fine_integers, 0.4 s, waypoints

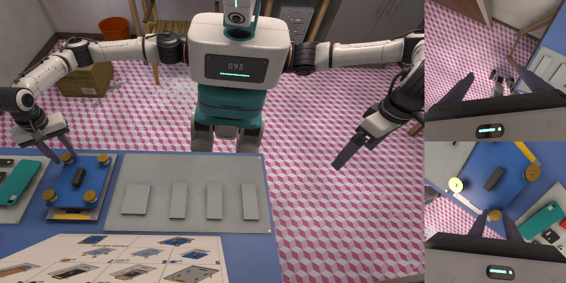R 421 -545 75, 0 0 -100, 60 -80 0, 44. L 399 354 216, 0 0 -100, 58 -81 0, 128. Base. Camera 797 -23 743, -60 -4 -80, -10 99 3
42125,-54456,7480,-29793,-9843,18,4439,39857,35371,21640,-29926,-9558,61,12800,0,0,0

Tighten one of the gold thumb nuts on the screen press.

42122,-54409,6941,-29866,-9834,-28,2161,39842,35379,21623,-29927,-9555,59,12800,2,0,0
